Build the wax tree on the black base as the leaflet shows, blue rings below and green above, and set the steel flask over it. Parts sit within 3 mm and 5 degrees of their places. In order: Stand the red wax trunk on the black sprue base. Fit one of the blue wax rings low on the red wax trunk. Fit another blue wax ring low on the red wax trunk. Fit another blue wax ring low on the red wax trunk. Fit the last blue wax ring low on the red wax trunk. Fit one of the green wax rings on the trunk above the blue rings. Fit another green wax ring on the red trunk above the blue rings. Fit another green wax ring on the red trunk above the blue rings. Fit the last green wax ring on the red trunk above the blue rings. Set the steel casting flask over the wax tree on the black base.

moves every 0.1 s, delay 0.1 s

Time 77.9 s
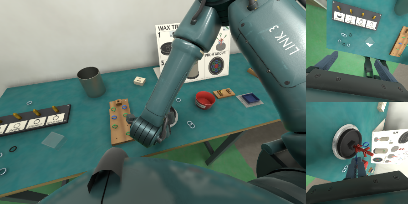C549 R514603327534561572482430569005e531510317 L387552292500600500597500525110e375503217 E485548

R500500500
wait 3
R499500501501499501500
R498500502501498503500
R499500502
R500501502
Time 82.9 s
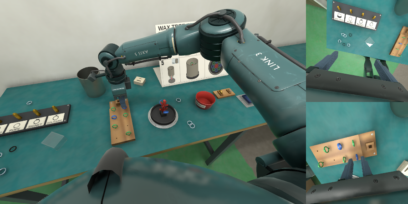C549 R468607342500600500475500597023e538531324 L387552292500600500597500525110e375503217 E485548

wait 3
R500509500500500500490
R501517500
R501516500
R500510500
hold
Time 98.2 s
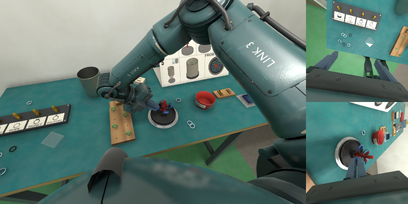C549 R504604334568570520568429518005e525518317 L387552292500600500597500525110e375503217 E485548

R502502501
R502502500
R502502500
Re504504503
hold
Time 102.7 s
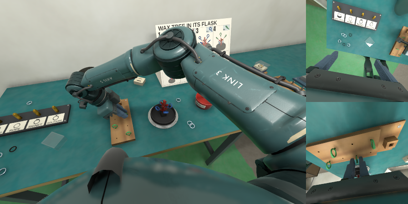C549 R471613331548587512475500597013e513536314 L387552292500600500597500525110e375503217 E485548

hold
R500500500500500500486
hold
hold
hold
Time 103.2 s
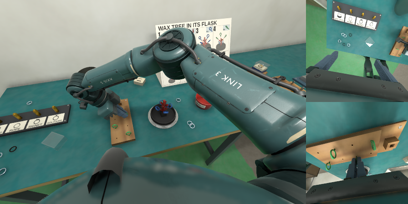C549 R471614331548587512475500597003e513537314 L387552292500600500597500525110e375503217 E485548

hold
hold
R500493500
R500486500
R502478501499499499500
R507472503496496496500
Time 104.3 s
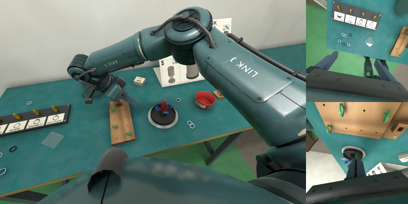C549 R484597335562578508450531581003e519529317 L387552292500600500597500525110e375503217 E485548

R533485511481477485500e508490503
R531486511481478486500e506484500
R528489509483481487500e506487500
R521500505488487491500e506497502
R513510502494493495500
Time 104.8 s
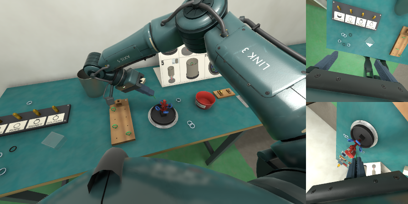C549 R501591341576563512438567541003e524523318 L387552292500600500597500525110e375503218 E485548

R507511499498497498500
R504507499
R502503499
hold
hold
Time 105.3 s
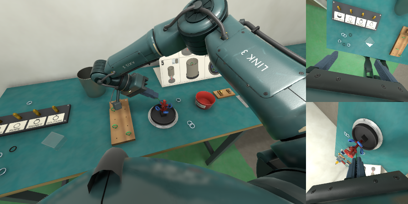C549 R504595340578562513438570537003e525525319 L387552292500600500597500525110e375503217 E485548

R500500500
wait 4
R501501499499501499500
R501502499
R501502499
hold
R501501499
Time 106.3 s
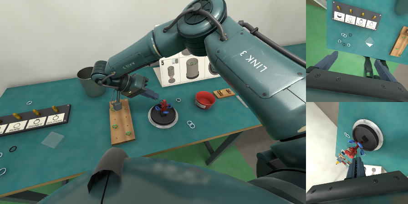C549 R504595340578561512439571536003e525525319 L387552292500600500597500525110e375503217 E485548

hold
R501501500
R502502499
R502502499
R502502499
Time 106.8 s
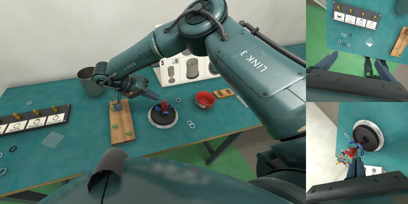C549 R505596340578561512439571536003e526525320 L387552292500600500597500525110e375503217 E485548

R502502499
R502502499
R502502499
R501502499
R501502499
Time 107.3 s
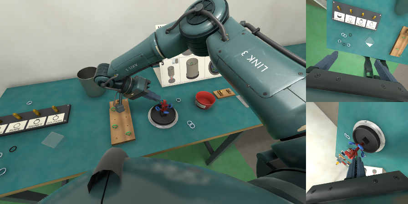C549 R506597339578561512439571537003e527526320 L387552292500600500597500525110e375503217 E485548

hold
R500500500
hold
hold
hold
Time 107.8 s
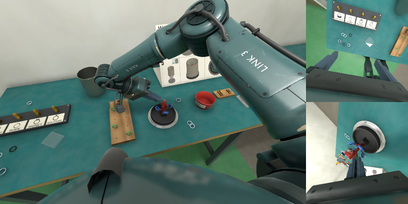C549 R506597339578561512439571537003e527526320 L387552292500600500597500525110e375503217 E485548

R500500500500500500510
hold
hold
hold
hold
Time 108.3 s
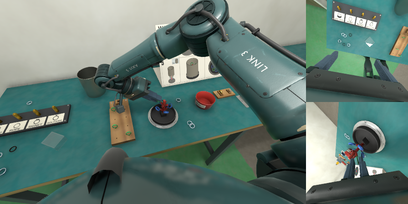C549 R506597339578561512439571537013e527526320 L387552292500600500597500525110e375503217 E485548

hold
R494494504
R488488507501501501500
R487481505504505503500
R490477502509510505500
R490486500515516508500
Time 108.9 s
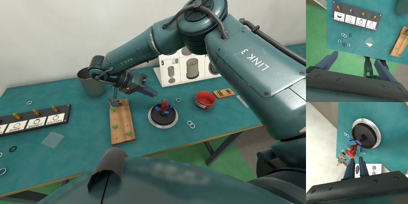C549 R502591341577563510439567543013e525524319 L387552292500600500597500525110e375503217 E485548

R488499500519522511500
R487505500521525512500
R487506499521526512500
R487505499521526511500
R487505499520526511500
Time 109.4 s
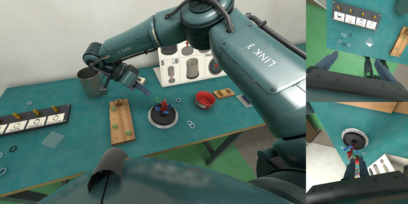C549 R495591341565575505458532585013e526521319 L387552292500600500597500525110e375503217 E485548

R486505499519527511500e501495499
R486505499518529511500e501495499
R486505499517530511500e502496500
R487505500516530510500
R487505499515530510500
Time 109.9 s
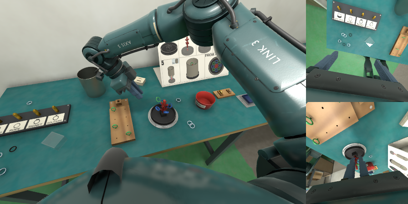C549 R487593340550586501507494600013e527519318 L387552292500600500597500525110e375503217 E485548

R487505499514531510500
R487504499512532509500
R487504499511532509500
R486504499510533509500
R486504499509533509500
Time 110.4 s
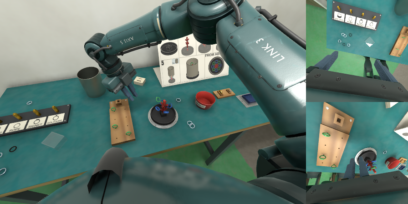C549 R480596340533594498564479574013e529519319 L387552292500600500597500525110e375503217 E485548

R486504500508533508500
R487504499506534508500
R487504499505534507500
R487504499504534507500e502496499
R487504499503535507500
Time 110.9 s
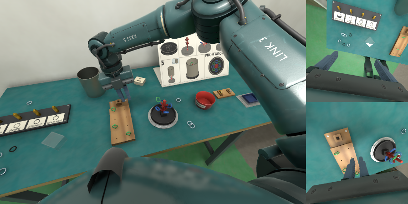C549 R472598340516599494597485517013e530518320 L387552292500600500597500525110e375503217 E485548

R487503499502535507511
R487503500501534506500
R487503500500535506500
R487504499499535506500
R487503499497535506500
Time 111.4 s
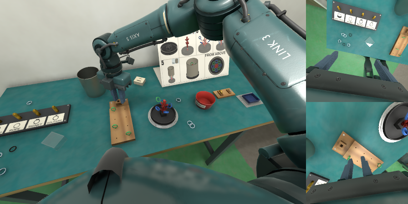C549 R465600339497600492588498453024e532517320 L387552292500600500597500525110e375503217 E485548

R487503499496534506500
R487503500496534506500
R488503500496533506500
R489504500496531506500
R492509500497522504500
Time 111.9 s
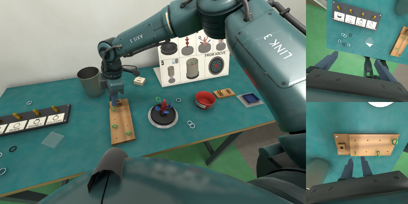C549 R458602339480598492542501409024e533516320 L387552292500600500597500525110e375503217 E485548

R495514501498513502500
R497513500499506501500
R499509500
hold
R500501500
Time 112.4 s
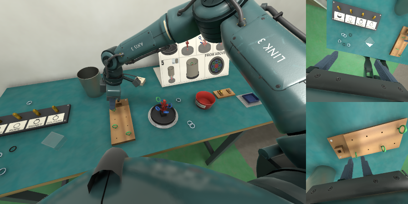C549 R456607339475597493525500403024e532518320 L387552292500600500597500525110e375503217 E485548

hold
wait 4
R500509500500500500489
R500517500
R500515500
R500509501
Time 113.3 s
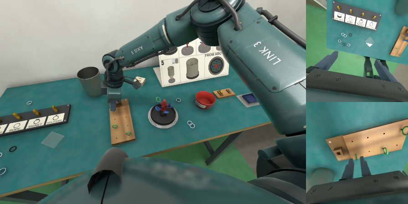C549 R456611339475597493525500403015e531521320 L387552292500600500597500525110e375503217 E485548

R500504501
hold
hold
R500500500500500500487
hold
hold
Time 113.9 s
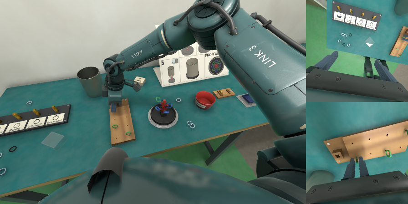C549 R456613340475597493525500403012e530522321 L387552292500600500597500525110e375503217 E485548

hold
hold
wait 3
R501494500
R501487500
R504477499500499502500
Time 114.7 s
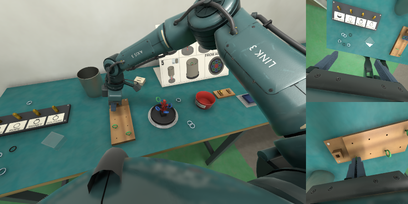C549 R456612339475597493525500403003e531522321 L387552292500600500597500525110e375503217 E485548

R509472497499496505500
R524476494496490511500
R538483490494484517500
R544487490497483520500
R545489490501484520500
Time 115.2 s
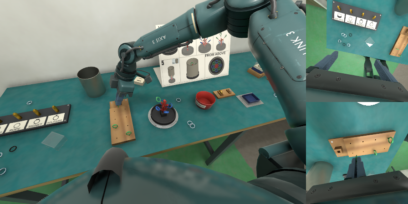C549 R466601337462591485539501408003e551518323 L387552292500600500597500525110e375503217 E485548

R545489490506485520500
R545489492510487520500
R546489494515489518500
R547490495519491515500
R547490495523492511500
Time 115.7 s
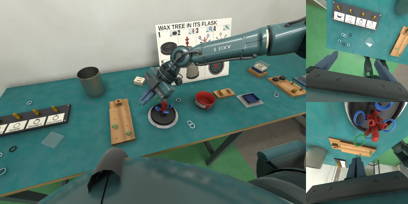C549 R491595332436575483557532424003e592528315 L387552292500600500597500525110e375503217 E485548

R547491495526493508500
R545492496528493504500
R541495497526494501500
R526503500518496499500
R511512502510498499500
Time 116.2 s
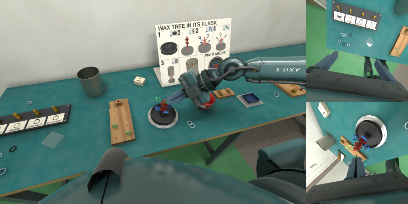C549 R517590330427568509559568458003e620534289 L387552292500600500597500525110e375503218 E485548

R502512503
R498508502
hold
hold
hold
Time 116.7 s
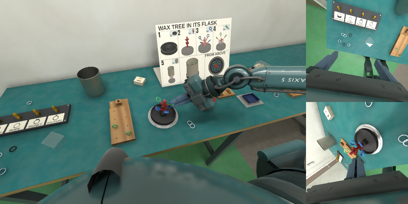C549 R519595331428568513561571465003e622536288 L387552292500600500597500525110e375503217 E485548

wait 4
R501502503
R502503504500500499500
R501503503
R499502502501500499500
hold
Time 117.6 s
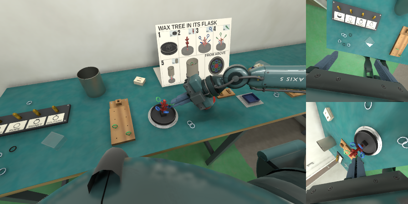C549 R520595332428569513561571465003e621536288 L387552292500600500597500525110e375503217 E485548

R499501500
R499501500
R499502501
R499502501e499496502
R498502501
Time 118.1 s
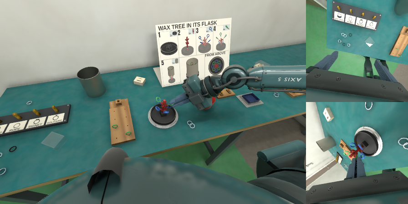C549 R519596332429569514562571465003e621536289 L387552292500600500597500525110e375503217 E485548

R498502501
R498502501
R498502501e499504502
R498502501e500505501
R499502501
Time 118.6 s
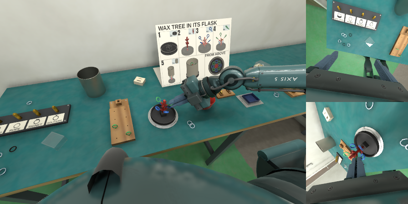C549 R518597333429569514562571465003e619535291 L387552292500600500597500525110e375503217 E485548

hold
R500500501
hold
hold
hold
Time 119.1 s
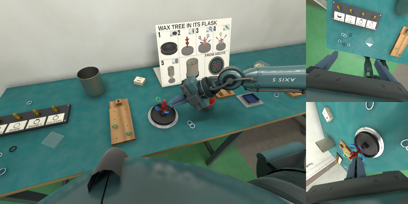C549 R518598333429569514562571465003e619536291 L387552292500600500597500525110e375503217 E485548

R500500500500500500510
hold
hold
hold
hold
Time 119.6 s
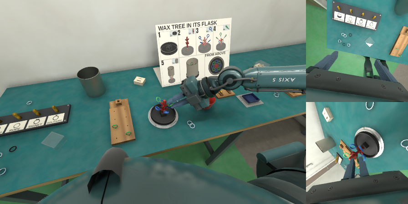C549 R518598333429569514562571465013e619536291 L387552292500600500597500525110e375503217 E485548

hold
R506495496
R511489493500499500500
R505481491502494498500
R495478491505488496500
R485488490508479494500
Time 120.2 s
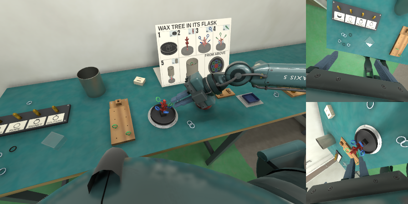C549 R520592330429570511565570471013e622536287 L387552292500600500597500525110e375503218 E485548

R478501487510471492500
R476507486512469491500
R476508486512468491500
R477508487512468492500e467489533
R477508488512468492500
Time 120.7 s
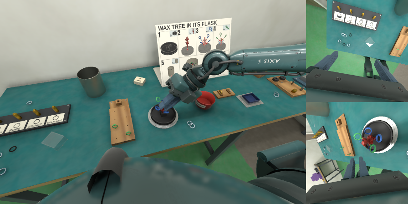C549 R507593323441580490577559525013e611532302 L387552292500600500597500525110e375503218 E485548

R477508489512469491500
R478507489512469491500
R478507489512468492500
R478507489513468492500e454488520
R478507490513469491500
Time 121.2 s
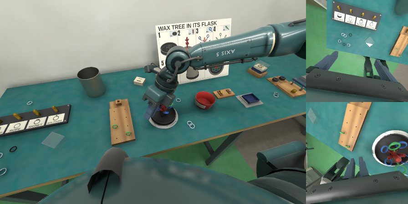C549 R495597317466592481552535578013e588527317 L387552292500600500597500525110e375503217 E485548

R478507491512469491511
R477507491512469492500
R477507492512469492500
R478506493512470492500
R480507493511472492500
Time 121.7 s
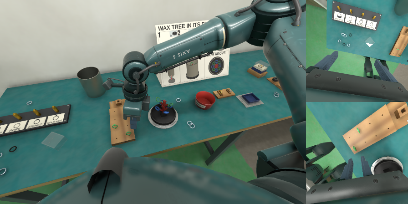C549 R482601312491599491501509600024e561522324 L387552292500600500597500525110e375503217 E485548

R486512495507480494500
R492515497504489497500
R497513499
R499509500501499500500
hold
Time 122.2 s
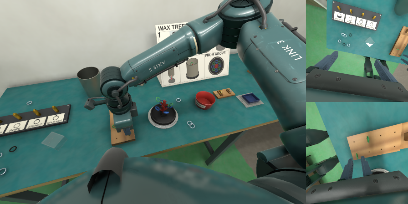C549 R476607310500600500475500597024e545523324 L387552292500600500597500525110e375503217 E485548

hold
hold
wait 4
R500509500500500500489e497502500
R501518500e497507501
R501517500e497508501
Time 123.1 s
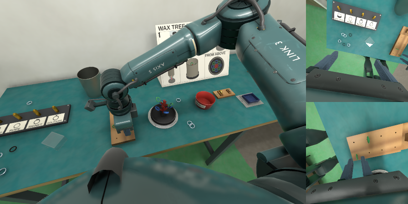C549 R476609310500600500475500597021e544524324 L387552292500600500597500525110e375503217 E485548

R500510501
R500505501
hold
hold
R500500499499501500487
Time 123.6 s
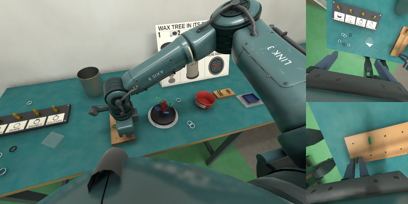C549 R477614310500600500475500597013e543527324 L387552292500600500597500525110e375503217 E485548

hold
R500500500500500500500
hold
hold
hold
R500493500
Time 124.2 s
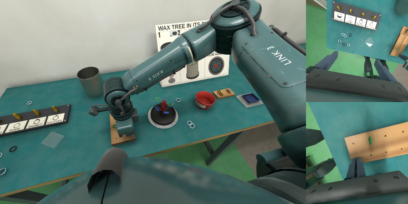C549 R477614310500600500475500597003e543527325 L387552292500600500597500525110e375503217 E485548

R500486501
R503478502502502500500
R507473504505505500500
R516475510513512498500
R526481517521519496500
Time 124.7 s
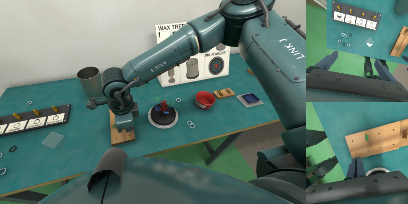C549 R478605311500600504479497598003e546521324 L387552292500600500597500525110e375503217 E485548

R531485519524522496500
R532486519525522496500
R532486519525523496500e489476488
R532486518524523497500e486480488
R531486516523522497500
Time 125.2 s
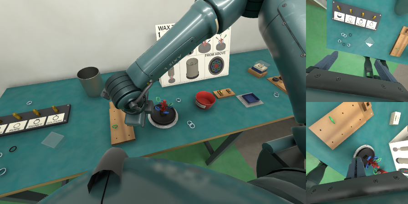C549 R494596321516589543515455588003e544505318 L387552292500600500597500525110e375503217 E485548

R528489515521519497500
R520499512515513497500
R512509508507507499500
R506511505503503500500
R503507504
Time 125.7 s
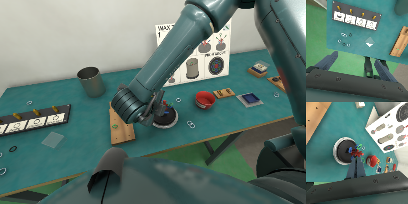C549 R507594328535571561535430562003e538503316 L387552292500600500597500525110e375503217 E485548

hold
R500501500
hold
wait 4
R499500500500500501500
R497500499
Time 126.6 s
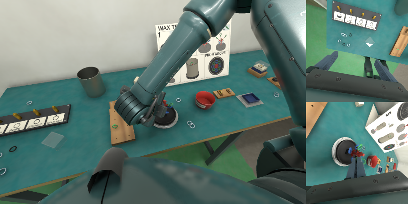C549 R508595329535570562536429561003e538504316 L387552292500600500597500525110e375503217 E485548

R498500499500500501500
R500500500
R501501501
hold
R500501501
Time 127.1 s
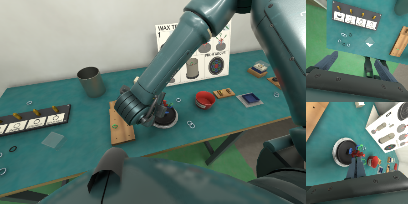C549 R507596329534571562536429561003e538504316 L387552292500600500597500525110e375503217 E485548

R500501502
R501502502
R501502502
R501502502
R501503502
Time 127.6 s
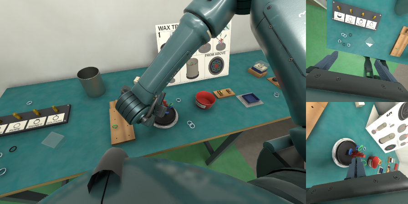C549 R507596330534571562536429561003e538505317 L387552292500600500597500525110e375503217 E485548

R501503502
R501502502
R501501501
R501501501
hold
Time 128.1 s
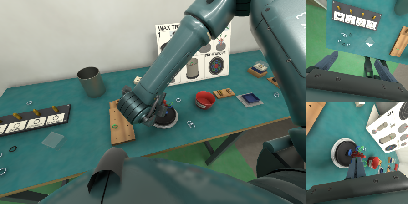C549 R508598331534571562536429561003e539506317 L387552292500600500597500525110e375503217 E485548

hold
hold
R500500500500500500510
hold
hold
hold
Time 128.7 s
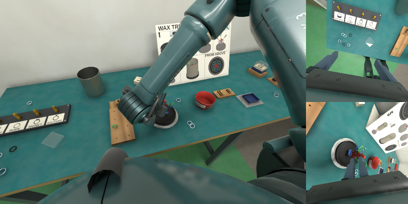C549 R508598331534571562536429561013e539506317 L387552292500600500597500525110e375503217 E485548

hold
hold
R497495494
R493489489499499500500
R488482489497497500500
R483479492493493501500
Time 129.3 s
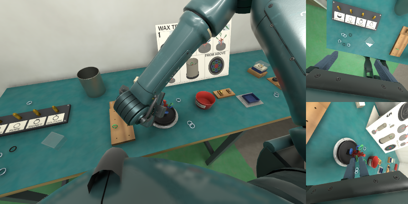C549 R506594328533572561536430562013e538504316 L387552292500600500597500525110e375503217 E485548

R470492493486487502500
R458508492479481502500
R453515492476478503500e501517509
R453515491476477503511
R454515490476477503500
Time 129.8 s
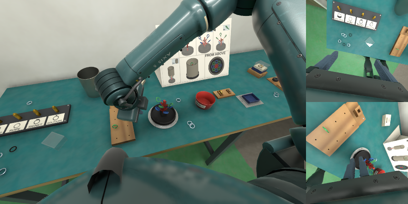C549 R486595323514590541514457589013e541506317 L387552292500600500597500525110e375503217 E485548

R454515490476478503500
R457514491477479503500
R462513491480481503500
R475515494486487503500
R488517497493493502500
